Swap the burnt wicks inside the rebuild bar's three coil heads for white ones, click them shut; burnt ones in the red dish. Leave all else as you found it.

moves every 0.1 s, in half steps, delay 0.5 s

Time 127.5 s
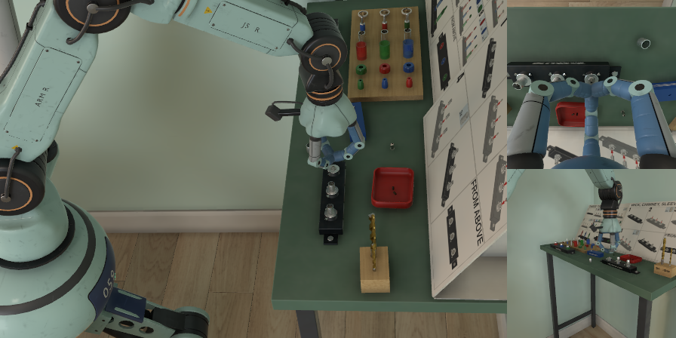C545 R496727478500600500559500580000t500493632i507503633m493504633e423619464

R574490466
R582504463i492497494m507496494
R578516463t500504497i491496493m508495493
R561536472t500505497i490496492m509495492
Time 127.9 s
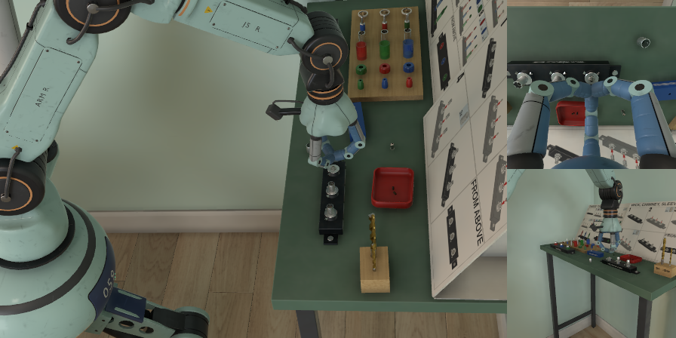C545 R498726477500600500559500581000t500493632i507503633m493504633e424619464

R539552483i490495492m509494492
R520538493
Rt500504498i491496493m508495494
Rt500503498i492497494m507496494
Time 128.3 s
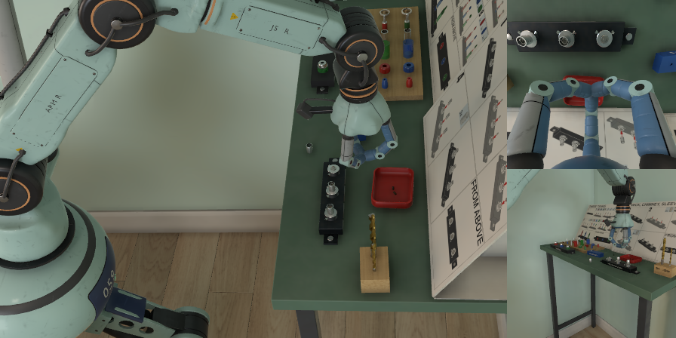C545 R512724471500600500559500581000t500493632i507503633m493504633e432627462

hold
R500502500
R500512504
R501522507
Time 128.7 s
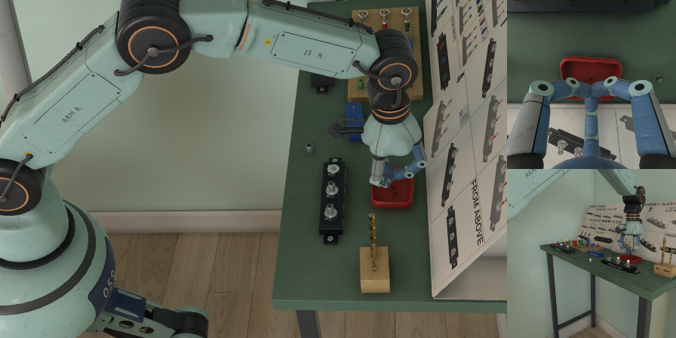C545 R522732467499600500559500581000t500493632i507503633m493504633e441637461

R502522505
R501514503t500502499i494498496m505497496
Rt500501500i498499499m502499499
Rt500499500i501501500m499501500
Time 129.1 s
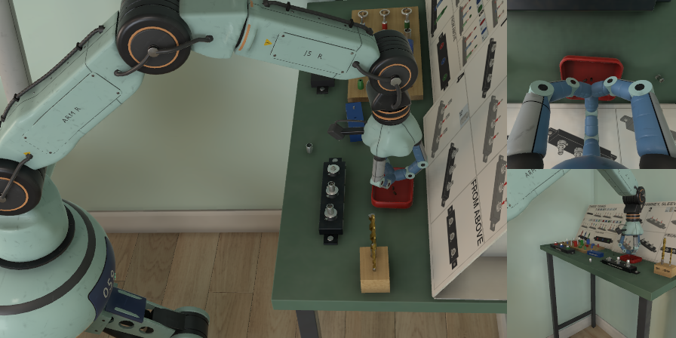C545 R522732467500600500559500581000t500493632i507503633m493504633e441637461

Rt500496500i503502500m497502500
Rt500494500i505503500m495503500
Rt500492500i506504500m494503500
hold
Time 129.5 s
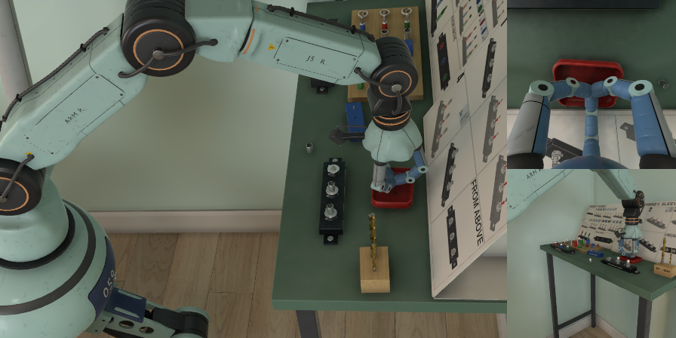C545 R522736468500600500559500580000t500493632i507503633m493504633e442638461

hold
hold
hold
hold
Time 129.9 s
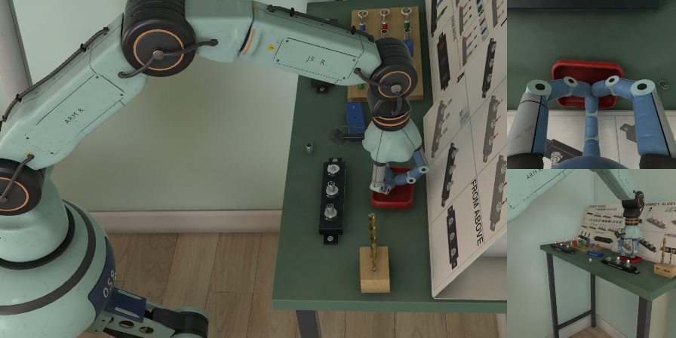C545 R522736468500600500559500581005t500490632i509504633m491505633e442638461

R500494500
R500488500
R500478500
R499468502
R498454512500494500500
R494446527500490500500
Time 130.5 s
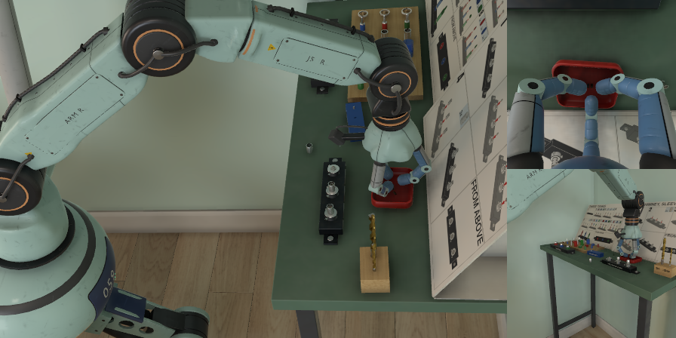C545 R522736468500600500559500581015t500484632i514507633m487508633e442638461

R488454550500488500500
R483470568500488500500
R480484581500488500500
R480492585500488500500
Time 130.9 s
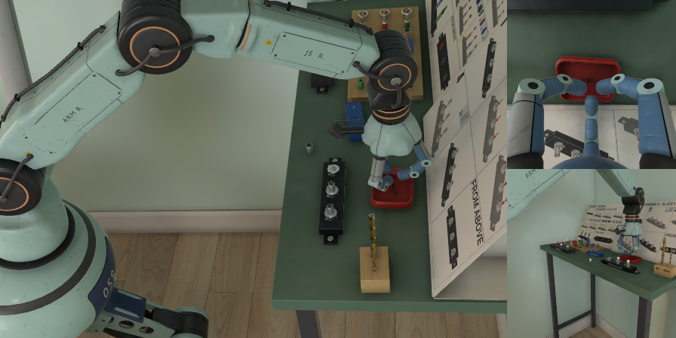C545 R522731468500600500559500580015t500484632i514507633m487508633e441637461

R480500585500488500500
R478502589500488500500
R479502587502488501500
R480504585502488501500
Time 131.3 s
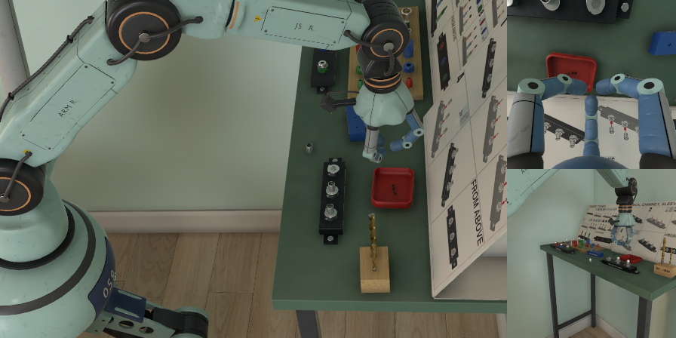C545 R519722478500600500552500585015t500484632i514507633m487508633e437632465

R479510582500488500500
R482518577500488500500
R487534559502488501500
R492544539502490501500
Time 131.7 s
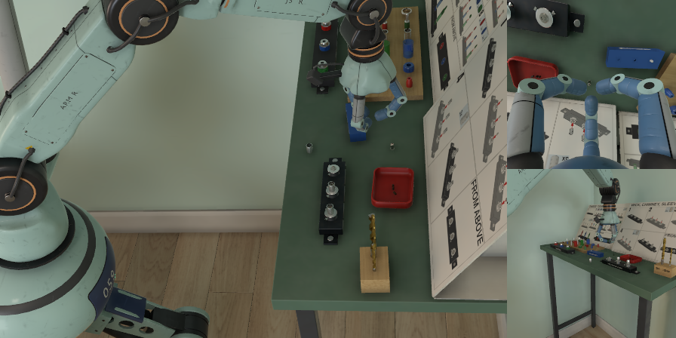C545 R515721496501600500545500590015t500484632i514507633m487508633e435631473

R495530518500494500500
R498510503
hold
hold
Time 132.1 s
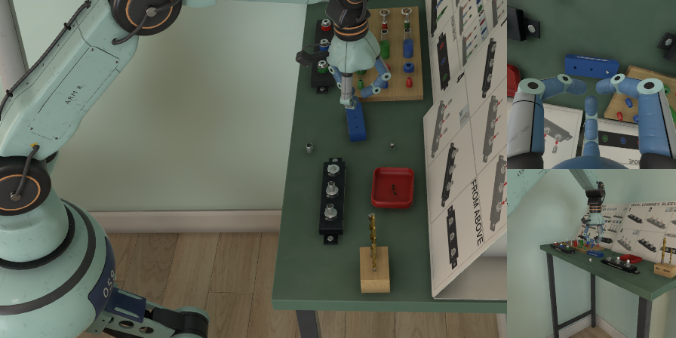C545 R510723514500600500536500593015t500484632i514507633m487508633e435633481

R501514498
R501528498
R501526498
R500516500
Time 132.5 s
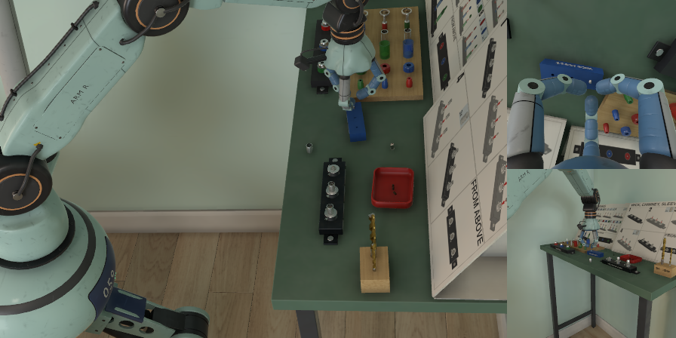C545 R509730519500600500532500595015t500484632i514507633m487508633e436636484

R500508500
hold
hold
Rt500505501i495498500m505498500
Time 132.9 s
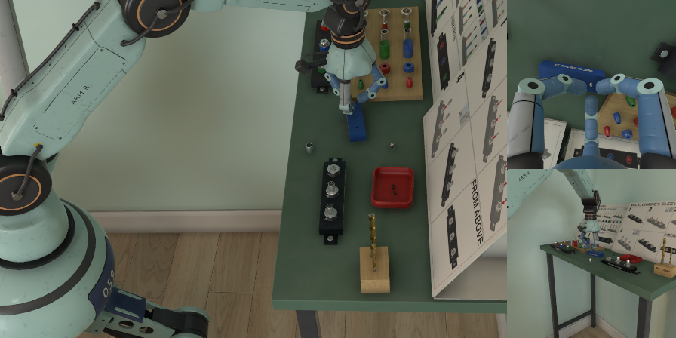C545 R509732519500600500532500595015t500484632i514507633m487508633e437637484

hold
Rt500505500i495497500m505497500
Rt500505500i495497500m505497500
Rt500505500i495497500m504497500
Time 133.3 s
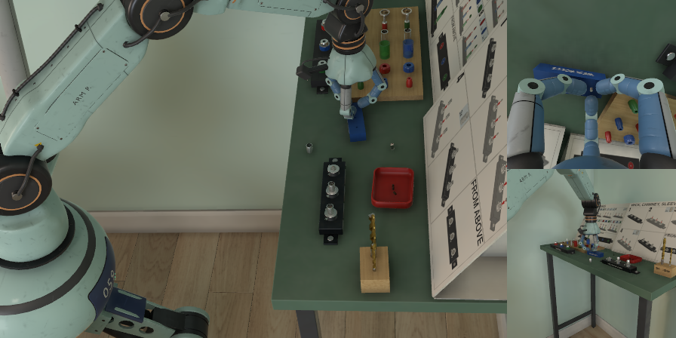C545 R510735519500600500532500595015t500484632i514507633m487508633e437638484

Rt500505500i496497500m504497500
Rt500502498i497498497m503498497
Rt500503497i495497495m506497495
Ri494498495m505497495
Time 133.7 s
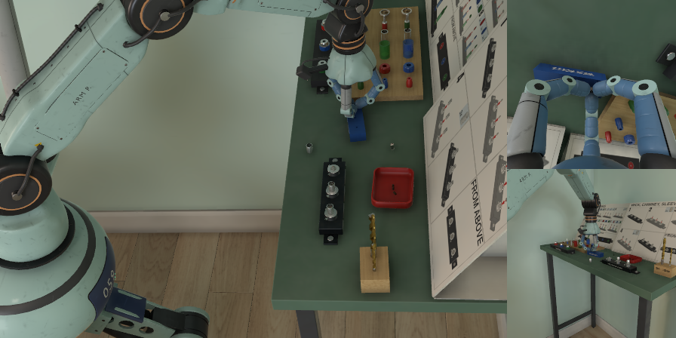C545 R509735519500600500532500595004t500490633i509505633m492505633e437638484

Rt500504498i493497496m507496496
Rt500505497i492497495m507496495
Ri492496494m508496494
Rt500506496i491496493m509495493
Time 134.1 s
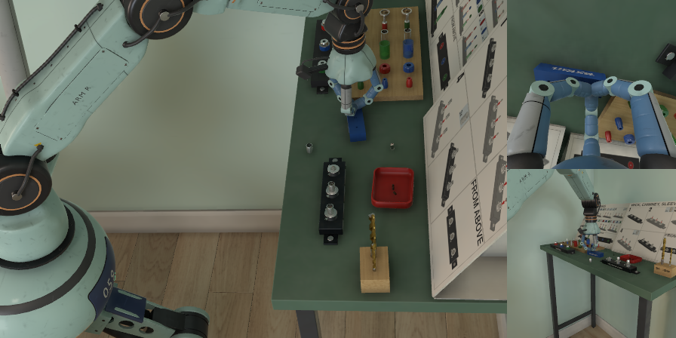C545 R509734519500600500532500595000t500493633i507503633m494504633e437638484

hold
Ri490495492m510494492
Rt500507495i489495491
R500500500
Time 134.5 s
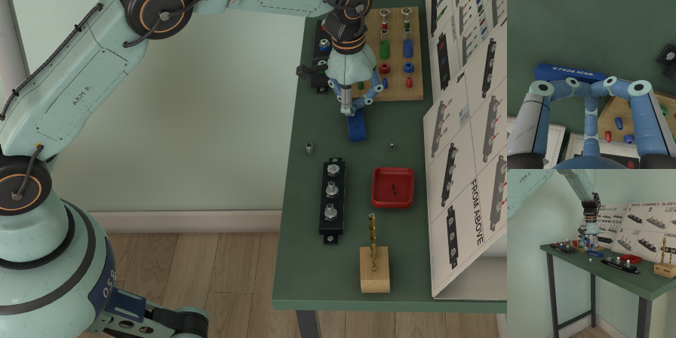C545 R509734519500600500532500595000t500493633i506503633m494503633e437638484

R500496500
R500494500
R500490500
R500480500
R500474500
R500482500
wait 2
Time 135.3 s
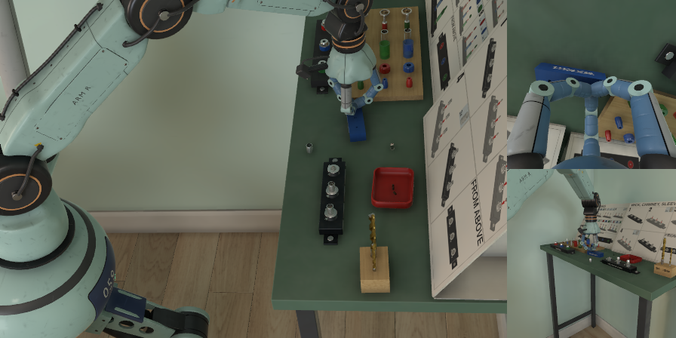C545 R509734519500600500532500595000t500493633i506503633m494503633e437637484

hold
R495478488500506500500
R491460472500512500500
R484464450500514500500
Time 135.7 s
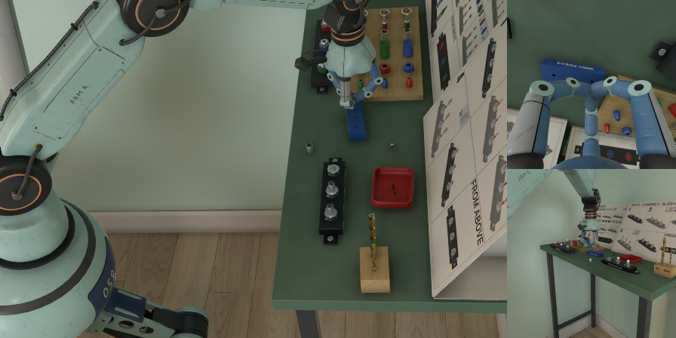C545 R509730519500600500532500595000t500493633i506503633m494503633e436636483

R478476433500514500500
R477488423500512500500
R475496417500514500500
R473500416499514502500
R473502416499514502500
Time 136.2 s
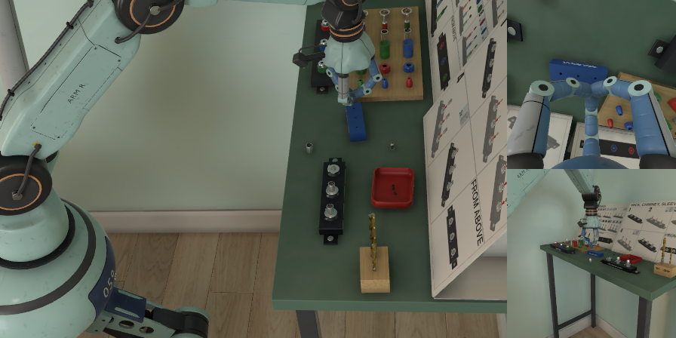C545 R508725516500600500536500593000t500493633i506503633m494503633e434633482

R474506419500514500500
R477510426500514500500
R483518445499514502500
R488526464499512502500
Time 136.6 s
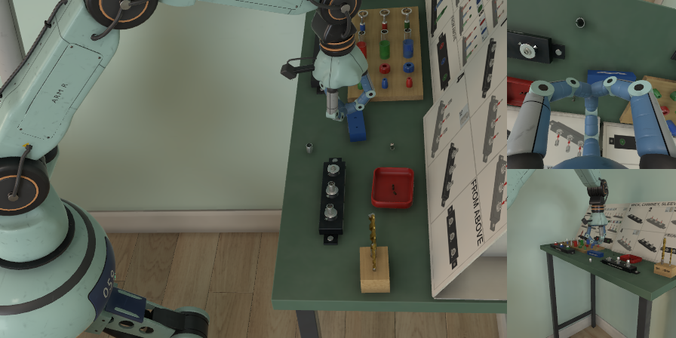C545 R503722500501600500545499589000t500493633i506503633m494503633e428624473

R495530484
R498528495498502499500
R500518500
hold
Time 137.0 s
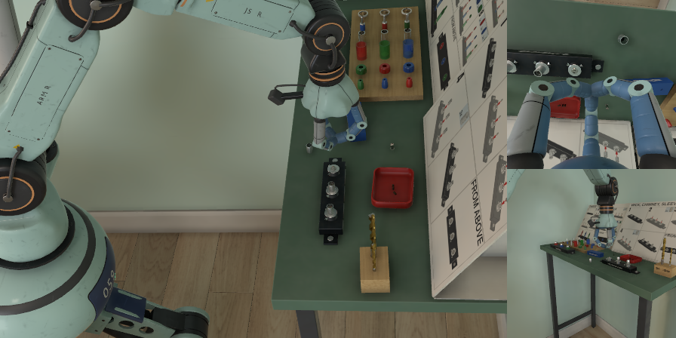C545 R498723483501600501554499584000t500493633i506503633m494503633e423619465

hold
hold
R500502500
R500504500
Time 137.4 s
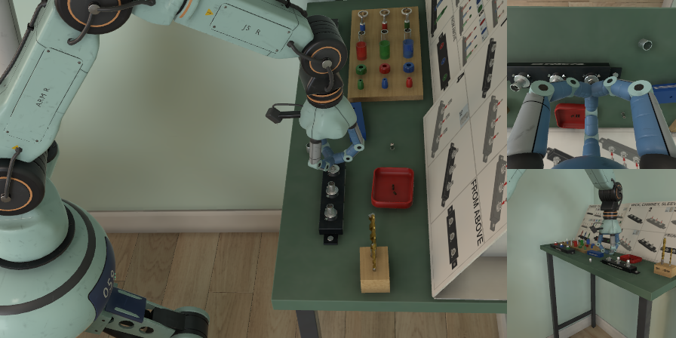C545 R496729478500600500559500581000t500493633i506503633m494503633e424619464

R500506500
R500508500
R500506500
hold
hold
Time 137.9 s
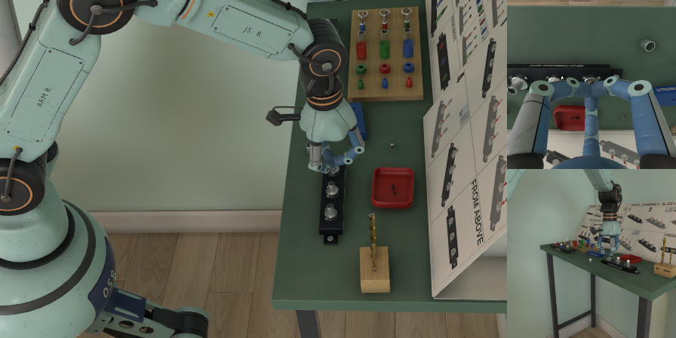C545 R496730478501600500559500581000t500493633i506503633m494503633e425620464

Rt500505497i491495493m508495494
Rt500502499i497498498m503498498
Rt500499500i501501500m499501500
Rt500497500i503502500m497502500
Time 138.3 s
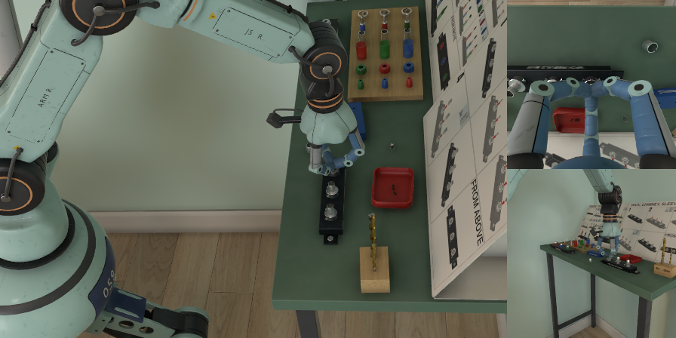C545 R496732478500600500559500581000t500493633i506503633m494503633e425620464

Rt500494500i505503500m495503500
Rt500492500i507504500m493504500
hold
Ri503502500
Ri501501499
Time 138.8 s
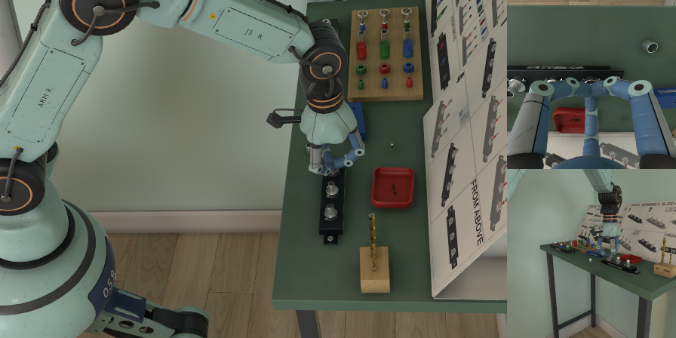C545 R496732478501600500559500581000t500493633i507503634m494504633e425620464

hold
Rm500500499
hold
R500498500
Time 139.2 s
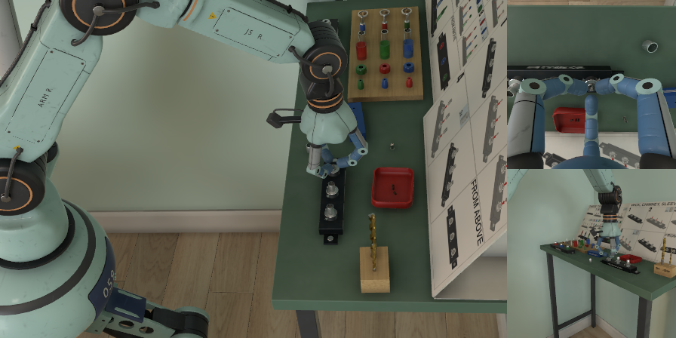C545 R496732478501600500559500581014t500485633i513507633m487508633e425620464

R500484500
R502470501
R510466506
R523470513
R542478523
R561486534
R570494539
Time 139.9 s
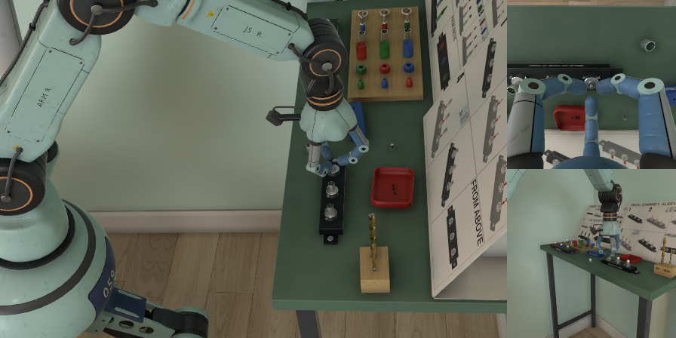C545 R497729478501600500559500581016t500484633i514508632m486508632e424620464

R574500539
R573508541
R566518537
R551534528
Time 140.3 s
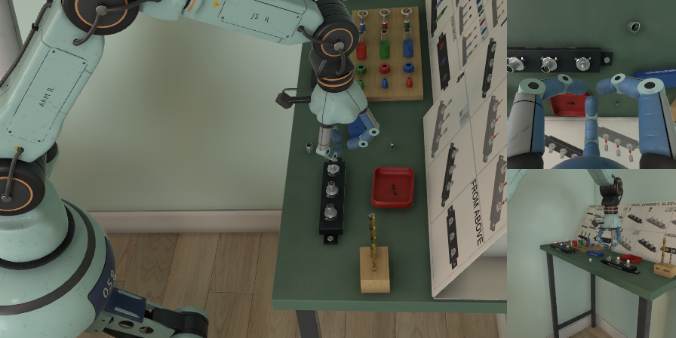C545 R503723482500600500559500581016t500484633i514508632m486508632e426621465

R531546518
R516546509
R505538503
R500524500
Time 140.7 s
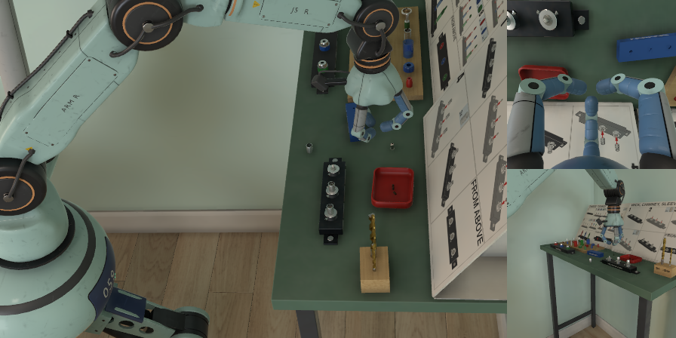C545 R519724490500600500559500581016t500484633i514508632m486508632e437633470

hold
hold
hold
R498508499
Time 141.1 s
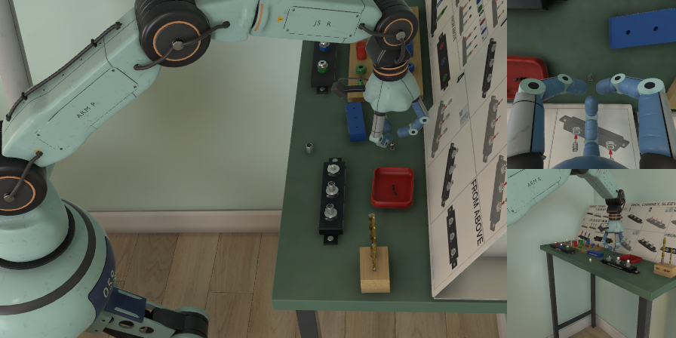C545 R525733494500600500559500581016t500484633i514508632m486508632e444644473

R498516499
R498514499
R500510500
hold
hold
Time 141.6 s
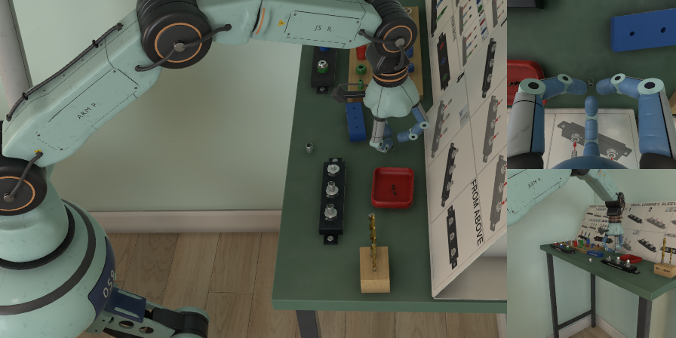C545 R525735494500600500559500581016t500484633i514508632m486508632e445644473

Rt500505500i496498500m504498500
hold
Rt500505500i496498500m504498500
Rt500505500i496498500m504497500
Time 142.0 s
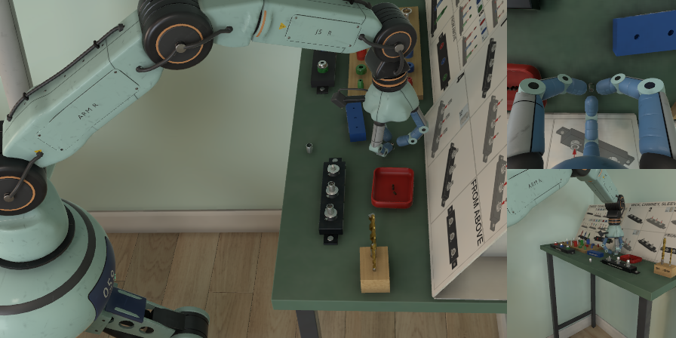C545 R525738493500600500559500581016t500484633i514508632m486508632e445645473

Rt500505500i496498500m504497500
Rt500505500i496498500m504497500
Rt500501499i498499499m502499499
Rt500503497i495497496m505497496
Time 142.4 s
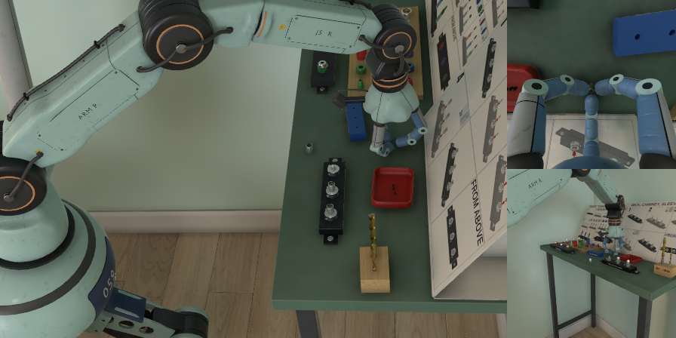C545 R525738493501600500559500581009t500488633i511506633m489507632e445645473

hold
hold
R500494500t500504497i495497496m505498496
R500484500i494497495m506497495
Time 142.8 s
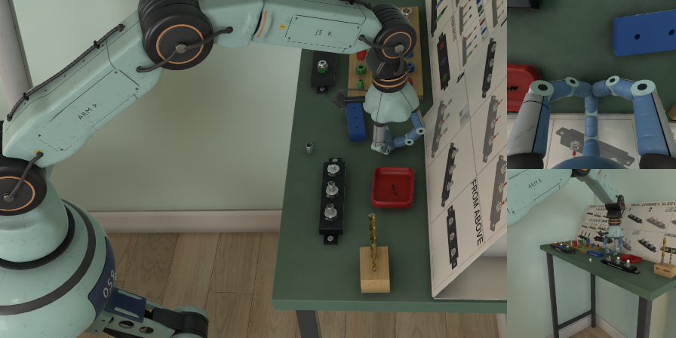C545 R525738493501600500559500581002t500493633i508505633m492504633e445645473

R500466500t500505496i493497494m507497494
R497452498
R488448493t500506496i492496494m508496494
R476452486i491495493m509495493
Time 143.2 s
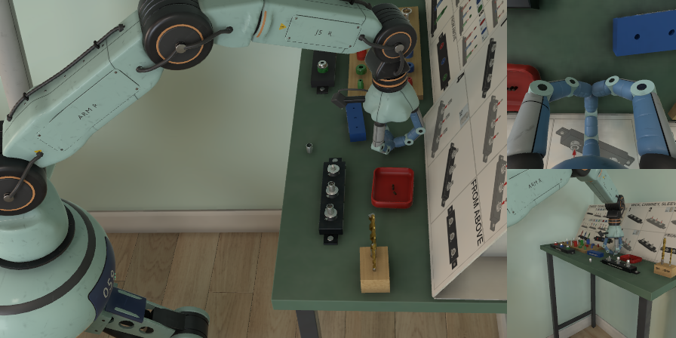C545 R525738493501600500559500581001t500492633i508504633m492504633e445645473

R458464477
R441478467t500507495i490494492m510495492
R430490461i489494491m511494491
R427496459
